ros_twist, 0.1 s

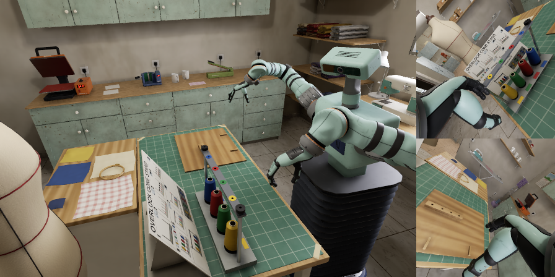R 400 -399 1142, 0 0 -100, 91 -42 0, 81, tips 13 -10 103, 18 89 104, 3 90 105. L 499 332 1171, 0 0 -100, -100 9 0, 44, tips 13 -11 104, 20 -68 105, 5 -67 105. Base. Camera 792 816 1607, -15 -86 -48, -98 19 -4

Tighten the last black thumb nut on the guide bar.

finished: true
